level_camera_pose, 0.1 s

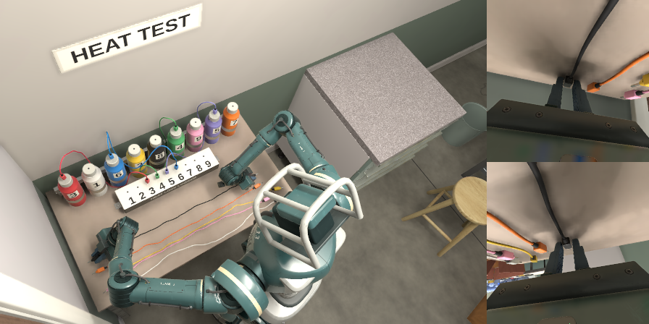R 261 1528 694, 56 74 37, -55 0 84, 19. L -327 1529 324, -57 73 -36, 54 0 -84, 19. Base. Camera 1545, 13 89 44, 99 -15 0
R565882423556574537445500584019 L418882331443573464554500416019 B500500500

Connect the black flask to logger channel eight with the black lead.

R565883424556575537445500584019 L418883331443573464554501416019
